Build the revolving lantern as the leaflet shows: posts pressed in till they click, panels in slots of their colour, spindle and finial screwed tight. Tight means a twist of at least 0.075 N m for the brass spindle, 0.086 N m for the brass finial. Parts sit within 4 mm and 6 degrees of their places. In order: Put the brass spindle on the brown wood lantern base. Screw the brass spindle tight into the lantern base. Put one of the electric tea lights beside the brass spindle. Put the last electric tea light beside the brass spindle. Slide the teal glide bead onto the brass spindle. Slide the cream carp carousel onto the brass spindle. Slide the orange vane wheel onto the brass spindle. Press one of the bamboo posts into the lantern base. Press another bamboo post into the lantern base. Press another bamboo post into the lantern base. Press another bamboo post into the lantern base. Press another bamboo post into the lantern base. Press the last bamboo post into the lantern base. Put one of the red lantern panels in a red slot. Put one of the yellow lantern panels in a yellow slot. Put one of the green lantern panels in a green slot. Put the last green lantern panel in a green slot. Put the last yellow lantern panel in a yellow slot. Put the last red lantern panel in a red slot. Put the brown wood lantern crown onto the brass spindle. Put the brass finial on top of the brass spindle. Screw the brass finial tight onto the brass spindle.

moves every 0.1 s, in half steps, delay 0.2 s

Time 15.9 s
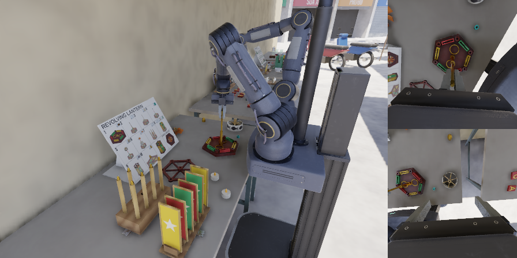C525 R569579588500600500544500590111e632499547 L535612523500600501591501458008e524513457

L503500497500610500500
L503500497500610500500
L503500497500612500500
L503500497500612498500
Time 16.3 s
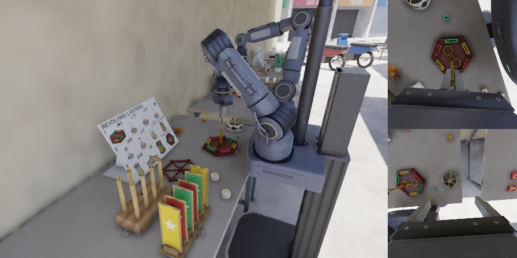C525 R569579588500600500544500590111e632499547 L535612523500600501541501409008e519516456

L503500497500612498500e462536496
L503500497500610498500
L503500495500612498500
L503500495500610498500
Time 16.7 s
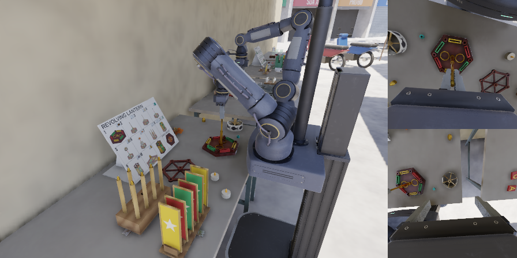C525 R569579588500600500544500590111e632499547 L535612523500600500450500413008e510524455

L503500495500610498500
L503500495500610498500
L503500495500612498500e473538500
L501498496500606500500
